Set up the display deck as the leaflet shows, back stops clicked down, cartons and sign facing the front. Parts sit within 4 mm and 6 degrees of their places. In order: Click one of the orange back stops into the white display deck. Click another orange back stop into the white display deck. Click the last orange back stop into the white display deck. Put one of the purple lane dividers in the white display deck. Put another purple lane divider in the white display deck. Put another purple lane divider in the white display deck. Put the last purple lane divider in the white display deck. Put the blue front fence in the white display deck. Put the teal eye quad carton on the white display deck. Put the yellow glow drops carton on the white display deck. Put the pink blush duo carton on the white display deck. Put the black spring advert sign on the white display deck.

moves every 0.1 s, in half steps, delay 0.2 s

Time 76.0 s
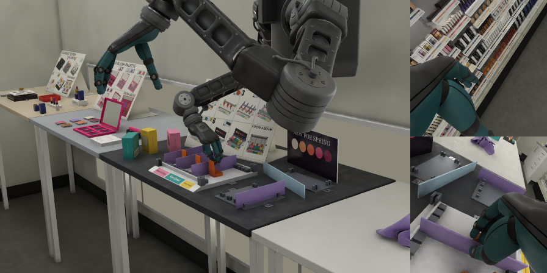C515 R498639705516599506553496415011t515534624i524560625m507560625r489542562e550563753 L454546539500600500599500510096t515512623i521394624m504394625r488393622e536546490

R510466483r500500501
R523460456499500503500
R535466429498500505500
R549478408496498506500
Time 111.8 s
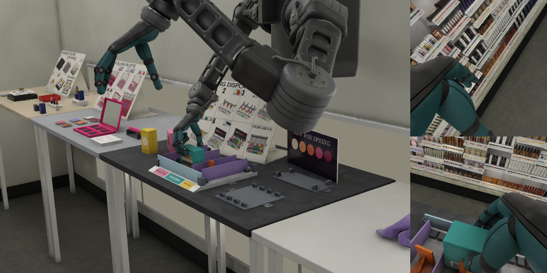C515 R478631708520591464416497445049t515514625i524578626m506578626r490542557e536519767 L454546539500600500599500510096t515512623i521394624m504394625r488393622e536546490

Rt500501500r500500503
Rr500500504
Rr500500504
Rr500501504
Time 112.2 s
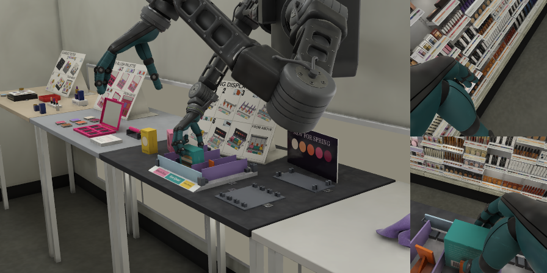C515 R478631708520591464416497445056t515511625i523582626m506582626r490540563e536519767 L454546539500600500599500510096t515512623i521394624m504394625r488393622e536546490

hold
hold
R498496501t500499500i500501500m500501500
R495478504t500496500i500503500m500503500
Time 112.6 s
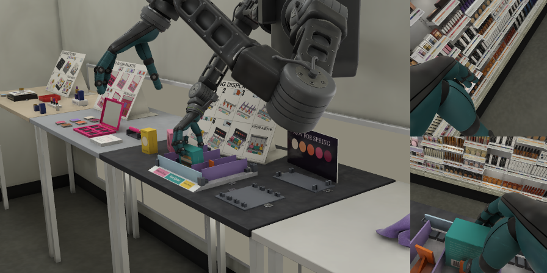C515 R478631708520591464416497445055t515512625i523582626m506582626r490540568e536519767 L454546539500600500599500510096t515512623i521394624m504394625r488393622e536546490

R487458510501500502500r500500499
R460448529506502504500r500500498
R434448549510504504500t500499500
R415458568513504505500
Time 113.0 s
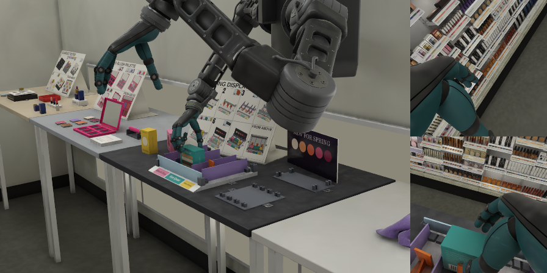C515 R477627709520591465416497445060t515509625i523585626m506584626r490541568e538516767 L454546539500600500599500510096t515512623i521394624m504394625r488393622e536546490

R412468580514504507500
R424474592514506507500
R442474604514506507500
R466476616514504507500
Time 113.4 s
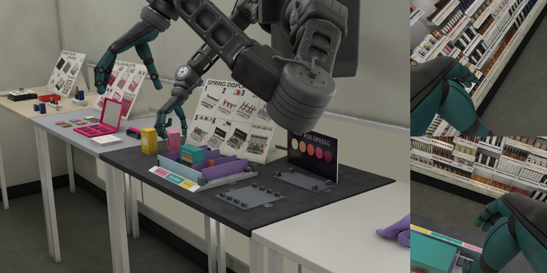C515 R461618722515595472415498448062t515508625i523585626m506585626r490541567e538514767 L454546539500600500599500510096t515512623i521394624m504394625r488393622e536546490

R485476621514504507500
R506480623514506507500
R518482622511504506500
R531482621510504504500
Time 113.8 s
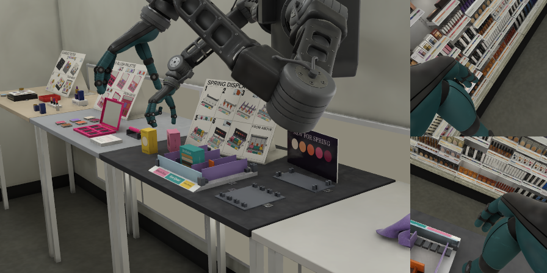C515 R452613746509598481413499450062t515508625i523585626m506585626r490541567e539513767 L454546539500600500599500510096t515512623i521394624m504394625r488393622e536546490

R538484618510504504500
R546486617510504504500
R550486616509502505500e522502502
R553486617508502503500e527516502
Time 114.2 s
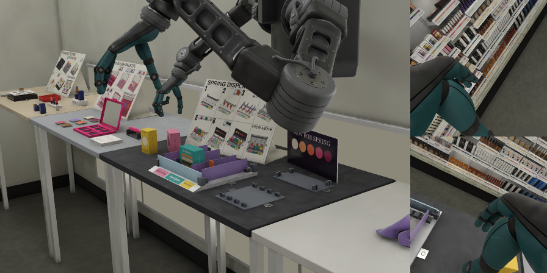C515 R458609772505599489412500453062t515508625i523585626m506585626r490541567e543509767 L454546539500600500600500510096t515512623i521394624m504394625r488393622e536546490

R551488613508504503500e523528503
R552490609508504503500e516528502
R548490601508502503500e507526501
R537490580507502501500e499520503
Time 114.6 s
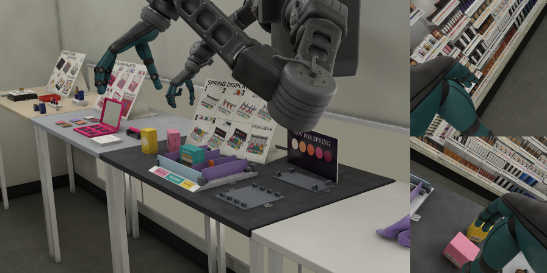C515 R469606797502600495411499455062t515508625i523585626m506585626r490541567e548511767 L454546539500600500599500510096t515512623i521394624m504394625r488393622e537546490

R524494553e492516501
R513498527e494508500
R506500510502500499500e498502501
Re501498502
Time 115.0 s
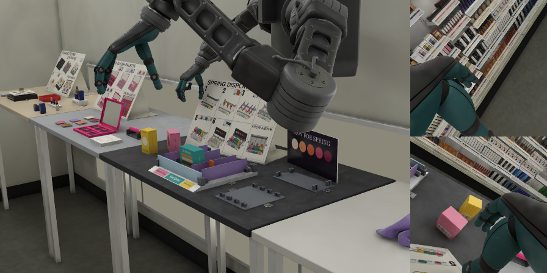C515 R477604814500600499410500456062t515508625i523585626m506585626r490541567e548516768 L454546539500600500599500510096t515512623i521394624m504394625r488393622e536546490

hold
R497500499 B500500501
B500500510
L499500498 B500501527
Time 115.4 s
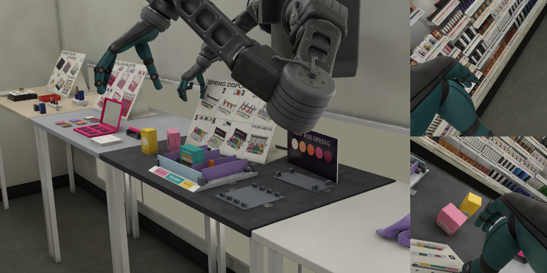C515 R478604816501600500410500456062t515508625i523585626m506585626r490541567e547516768 L454546539500600500599500510096t515512623i521394624m504394625r488393622e536546490

B500501546
B500501558
B500500561
B500500556
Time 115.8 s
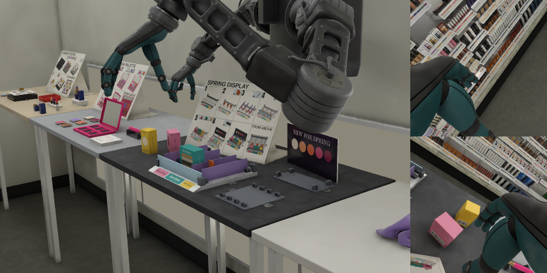C515 R464604809500600500413500450062t515508625i523585626m506585626r490541567e537516766 L461546531500600500599500517096t515512623i521394624m504394625r488393622e546546488

B500500544
B500501527
hold
hold
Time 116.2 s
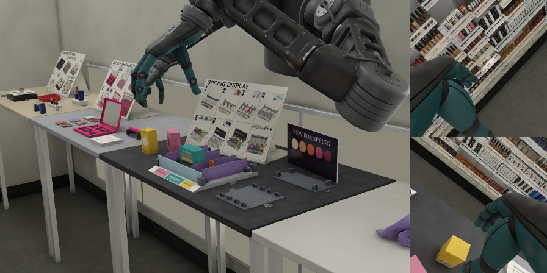C515 R436604790501600500423500437062t515508625i523585626m506585626r490541567e515516760 L477546516500600500595500533096t515512623i521394624m504394625r488393622e569546487

hold
hold
hold
hold
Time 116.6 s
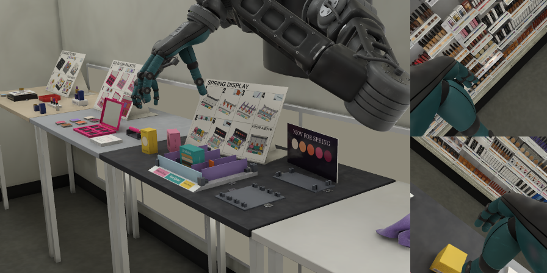C515 R433604788501600500424501435062t515508625i523585626m506585626r490541567e513516759 L479546514500600500594500534096t515512623i521394624m504394625r488393622e571546487

hold
hold
Re507510501 Le500500500
Re512518502
hold
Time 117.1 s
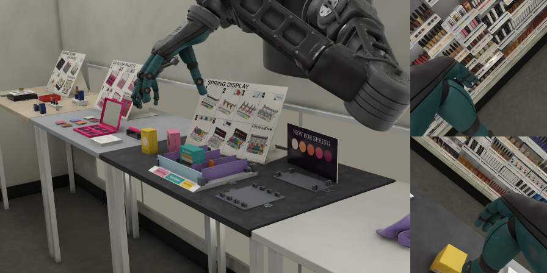C515 R433604788501600500424500435062t515508625i523585626m506585626r490541567e513516759 L479546514500600500594500534096t515512623i521394624m504394625r488393622e571546487

Re511516500
R502500499e514522503
R502502499e512520502
Re509516501
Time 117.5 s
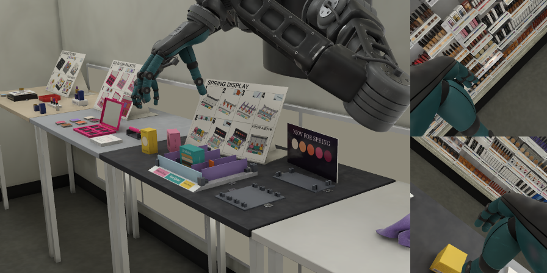C515 R433604788500600500424500435062t515508625i523585626m506585626r490541567e515519759 L479546514500600500594500534096t515512623i521394624m504394625r488393622e571546487

Re509518501
Re511522500
R499500498e511526500
Re511530500
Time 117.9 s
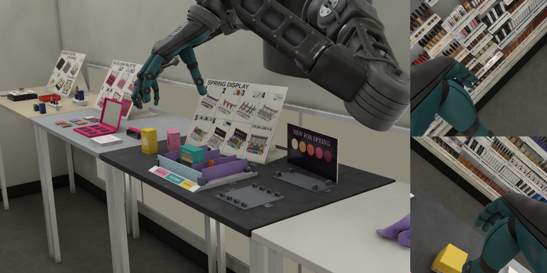C515 R433604788500600500424500435062t515508625i523585626m506585626r490541567e517523760 L479546514500600500594500534096t515512623i521394624m504394625r488393622e571546487

Re508528499
Re507528497
Re505530496
R500502500e505530496
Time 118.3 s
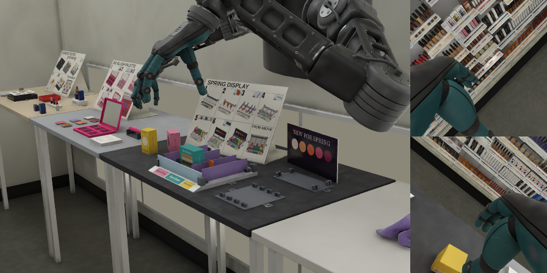C515 R433604788500600500424500435062t515508625i523585626m506585626r490541567e520529759 L479546514500600500594500534096t515512623i521394624m504394625r488393622e571546487

Re505528496
Re504532494
R499500498e501538491
Re500538489
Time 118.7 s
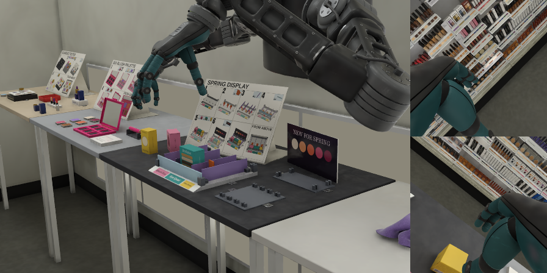C515 R433604788500600500424500435062t515508625i523585626m506585626r490541567e521535758 L479546514500600500594500534096t515512623i521394624m504394625r488393622e571546487

Re498534490
Re496530491
Re493534488
Re492536486
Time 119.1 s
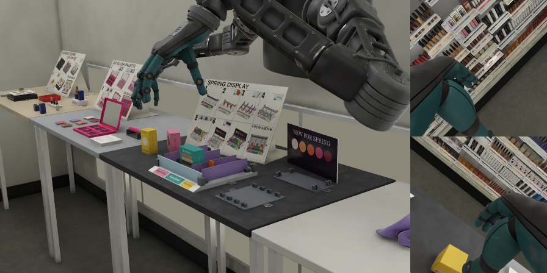C515 R433604788500600500424500436062t515508625i523585626m506585626r490541567e521543756 L479546514500600500594500534096t515512623i521394624m504394625r488393622e571546487

R499512498
R499532498e490520491
R500556500e484520487
R499576498e476524484
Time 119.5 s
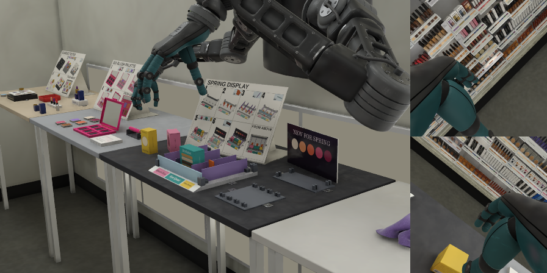C515 R433606788500600500424500436062t515508625i523585626m506585626r490541567e520549754 L479546514500600500594500534096t515512623i521394624m504394625r488393622e571546487

R497578499500502500500
R499564498
R500538500
R500516500
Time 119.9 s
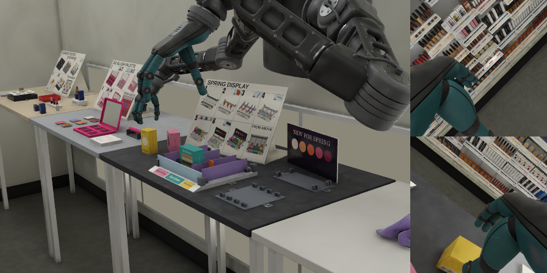C515 R433621788501600500423500436062t515508625i523585626m506585626r490541567e515554750 L479546514500600500594500534096t515512623i521394624m504394625r488393622e571546487

hold
hold
hold
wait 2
R503500501
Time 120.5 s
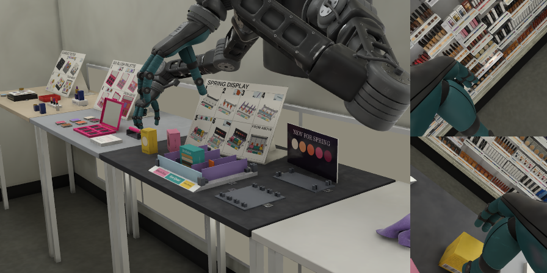C515 R433624788500600500423500436062t515508625i523585626m506585626r490541567e514555749 L479546514500600500594500534096t515512623i521394624m504394625r488393622e571546487

hold
hold
hold
R497516503
R496530506
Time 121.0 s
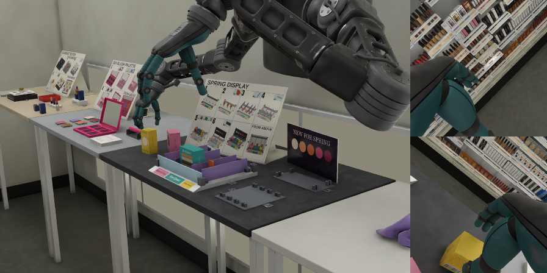C515 R433624788500600500423500436062t515508625i523585626m506585626r490541567e514555749 L479546514500600500594500534096t515512623i521394624m504394625r488393622e571546487

R497534503
R500530500
R503520497
hold
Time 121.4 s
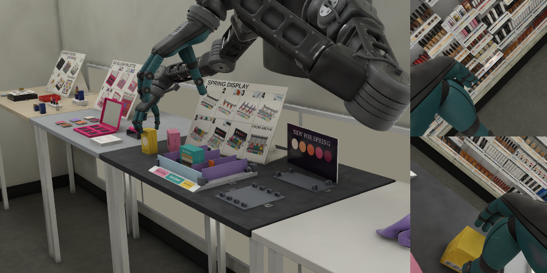C515 R433630789500600500423500436062t515508625i523585626m506585626r490541567e509556747 L479546514500600500594500534096t515512623i521394624m504394625r488393622e571546487

hold
hold
hold
Rt500504500i500496500m500495500
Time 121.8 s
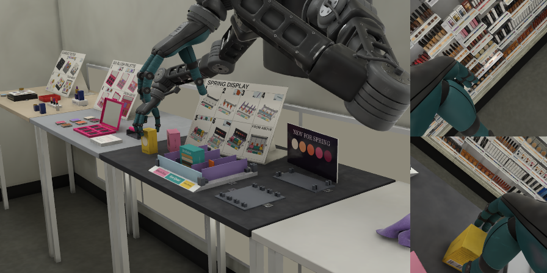C515 R433631788500600500423500436062t515508625i523585626m506585626r490541567e509557747 L479546514500600500594500534096t515512623i521394624m504394625r488393622e571546487

hold
Rt500504500i500496500m500495500
Rt500504500i500495500m500494500
Rt500504500i500495500m500494500
Rt500504500i500495500m500494500
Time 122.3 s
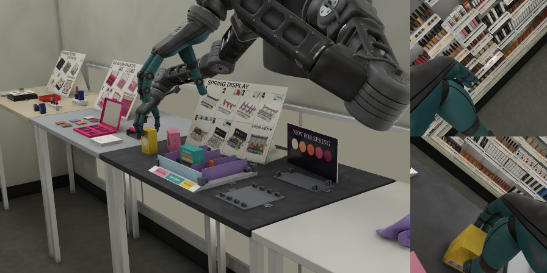C515 R433631788500600500423500436053t515512625i523581626m506580626r490541567e509557747 L479546514500600500594500534096t515512623i521394624m504394625r488393622e571546487

Rt500504500i500495500m500494500
Rt500504500i500494500m500494500
Rt500505500i500494500m500494500
Rt500500499i500494500m500499499
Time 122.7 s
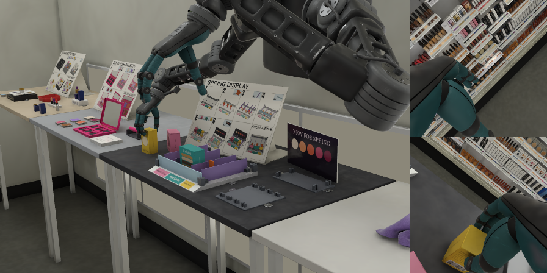C515 R433631788500600500423500436042t515517625i523574626m506572626r490541567e509557747 L479546514500600500594500534096t515512623i521394624m504394625r488393622e571546487

Rt500502500i500499500m500498499
Rt500510499i500497499m500495498r500500498
Rt501517497i499495498m500492497r500500497
Rt501520496i499492498m500490497r500500497
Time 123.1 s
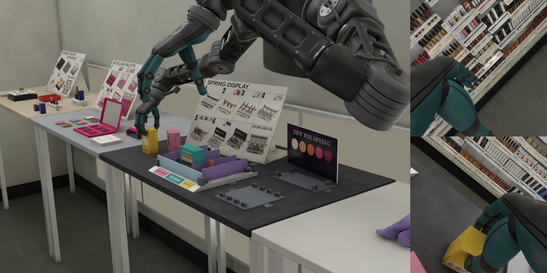C515 R433631788500600500423501436040t515516625i524570626m506571626r490541566e509557747 L479546514500600500594500534096t515512623i521394624m504394625r488393622e571546487

R498496501r500500497
R497480503i499491498m499490497r500500497
R497456503r500500497
R498430505r500500497
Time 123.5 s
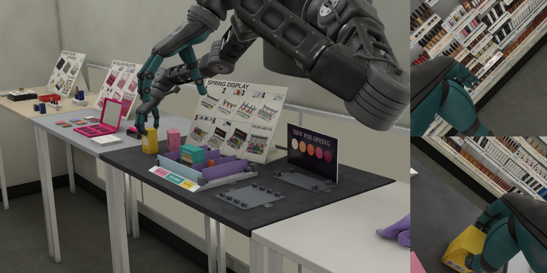C515 R433631788500600500423500436037t515519624i523570625m507570625r490541562e509557747 L479546514500600500594500534096t515512623i521394624m504394625r488393622e571546487

R499410503
R501398502m500490497r500501497
R501392502
R501394502
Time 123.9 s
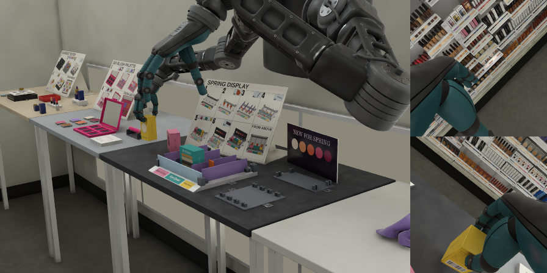C515 R432615789500600501423500436037t515519624i523570625m506570625r490541559e515553750 L479546514500600500594500534096t515512623i521394624m504394625r488393622e571546487

R498400501r500501498
R500422500
R500446500
R500472500
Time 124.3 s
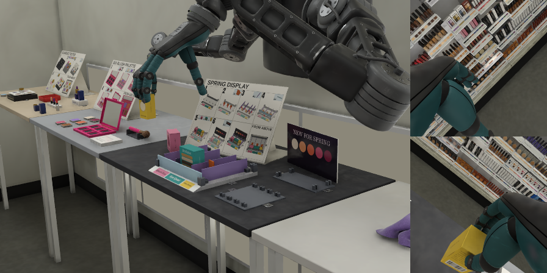C515 R432594789500600500423500436037t515519624i523570625m506570625r490542556e520547754 L479546514500600500594500534096t515512623i521394624m504394625r488393622e571546487

hold
hold
hold
hold
B499501499
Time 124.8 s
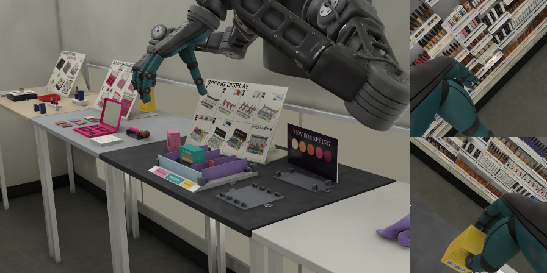C515 R433589789500600500423500436037t515519624i523570625m506570625r490543556e520545755 L479546514500600500594500534096t515512623i521394624m504394625r488393622e571546487

B497508490
B494522475
B490537458
B485549446
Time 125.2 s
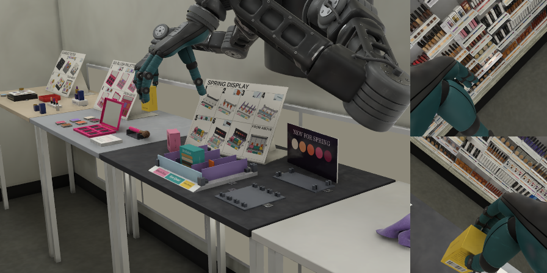C515 R437588790500600500422500438037t515519624i523570625m506570625r490543556e522545755 L478546515500600500595500533096t515512623i521394624m504394625r488393622e570546486

B482554440
B480552441
B480544448
B483532461
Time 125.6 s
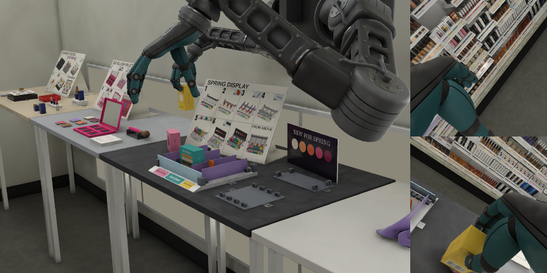C515 R477589790500600500413500451036t515519624i523570625m506570625r490543556e552545743 L474546511500600500598500517096t515512623i521394624m504394625r488393622e561546471

B490517478
hold
hold
hold
